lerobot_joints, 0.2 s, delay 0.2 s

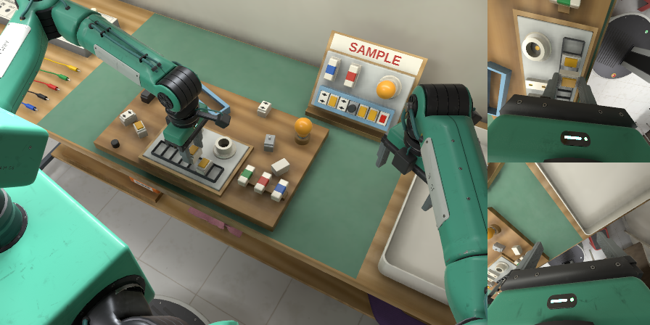R joints 112 56 -104 95 -78 92 -126, 604 -361 219, 0 1 -100, -28 -96 -1, 110. L joints 97 33 -100 120 92 -83 8, 460 84 103, 1 1 -100, -98 -18 -1, 39. Torso joints 563. Camera 68 -448 942, 43 40 -81, 64 -77 -4
{"right_j1.pos": 111.8, "right_j2.pos": 56.0, "right_j3.pos": -104.4, "right_j4.pos": 94.8, "right_j5.pos": -77.6, "right_j6.pos": 92.5, "right_j7.pos": -126.3, "right_grip.pos": 100, "left_j1.pos": 97.1, "left_j2.pos": 32.5, "left_j3.pos": -99.5, "left_j4.pos": 120.2, "left_j5.pos": 91.8, "left_j6.pos": -82.5, "left_j7.pos": 7.7, "left_grip.pos": 35, "t1.pos": 563.4}

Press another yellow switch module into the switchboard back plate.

{"right_j1.pos": 111.7, "right_j2.pos": 56.1, "right_j3.pos": -104.5, "right_j4.pos": 94.9, "right_j5.pos": -77.7, "right_j6.pos": 92.4, "right_j7.pos": -126.3, "right_grip.pos": 100, "left_j1.pos": 95.1, "left_j2.pos": 32.2, "left_j3.pos": -102.1, "left_j4.pos": 119.8, "left_j5.pos": 88.5, "left_j6.pos": -80.1, "left_j7.pos": 7.9, "left_grip.pos": 27, "t1.pos": 564.1}
